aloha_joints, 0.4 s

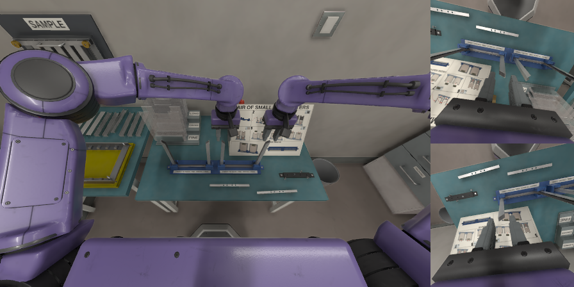R joints 146 36 31 111 -33 -73 63, 471 -217 999, 1 0 -100, 0 100 0, 31. L joints 124 5 59 88 -28 -82 89, 472 -33 998, 0 1 -100, 0 100 1, 31. Torso joints 744. Base. Head 0 55. Camera 123 0 1449, 57 0 -82, 0 -100 0
[2.172, 0.085, 1.025, 1.530, -0.494, -1.427, 1.554, 0.33, 2.543, 0.632, 0.538, 1.943, -0.578, -1.278, 1.101, 0.33, 0.744, 0.000, 0.000, 0.000, 0.001, 0.959]

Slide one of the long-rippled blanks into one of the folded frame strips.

[2.161, 0.081, 1.023, 1.513, -0.492, -1.432, 1.546, 0.33, 2.528, 0.625, 0.541, 1.926, -0.574, -1.279, 1.094, 0.33, 0.744, 0.046, 0.000, 0.000, 0.000, 0.959]
